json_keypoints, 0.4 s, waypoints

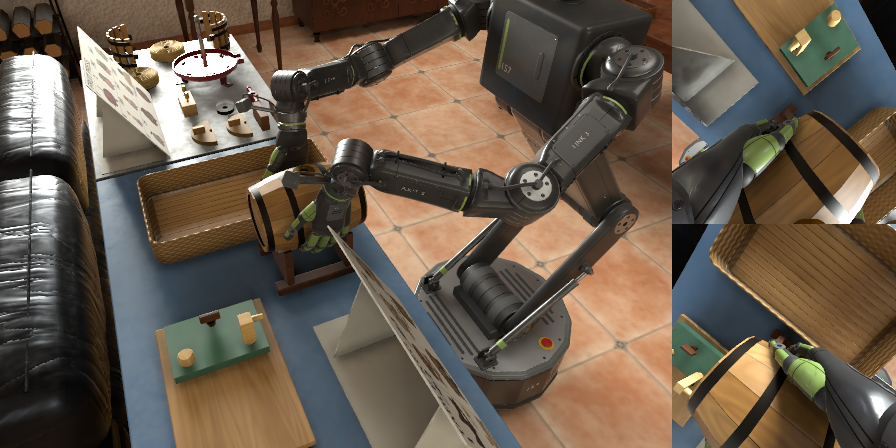R 635 -13 933, 9 86 -51, 14 -52 -84, 24, tips 69 87 87, 31 121 115, 5 131 121, -20 123 116, -44 103 101. L 630 58 939, 9 -87 -48, -15 -49 86, 24, tips 69 -87 87, 31 -121 115, 6 -130 121, -20 -121 116, -44 -102 101. Base. Camera 876 830 1628, -28 -69 -67, -92 39 -2
{"right": {"points": [623.6, -115.5, 994.2, 631.9, -1.6, 951.5, 638.0, -24.1, 914.7], "thumb": [69.5, 87.2, 86.6], "index": [30.6, 121.0, 114.9], "middle": [5.1, 130.6, 121.2], "ring": [-19.8, 122.8, 115.9], "little": [-44.1, 102.6, 100.5]}, "left": {"points": [619.4, 162.4, 996.6, 626.5, 47.0, 957.9, 633.0, 68.3, 920.3], "thumb": [68.9, -86.9, 87.4], "index": [30.8, -120.7, 114.6], "middle": [5.9, -130.5, 121.0], "ring": [-19.8, -121.4, 116.0], "little": [-44.0, -102.5, 100.6]}, "base": [0.0, 0.0, 0.000]}

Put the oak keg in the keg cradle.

{"right": {"points": [622.6, -102.5, 991.5, 630.7, 13.5, 954.0, 637.6, -9.1, 914.0], "thumb": [69.3, 83.4, 90.5], "index": [30.2, 119.7, 115.6], "ring": [-19.8, 122.6, 116.0], "little": [-38.9, 86.9, 106.9]}, "left": {"points": [618.3, 149.9, 991.5, 623.2, 33.8, 955.5, 629.4, 51.9, 920.3], "thumb": [68.9, -83.7, 90.7], "index": [26.9, -106.8, 120.5], "ring": [-19.3, -119.1, 117.4], "little": [-44.0, -99.4, 101.6]}, "base": [0.2, -0.1, 0.000]}
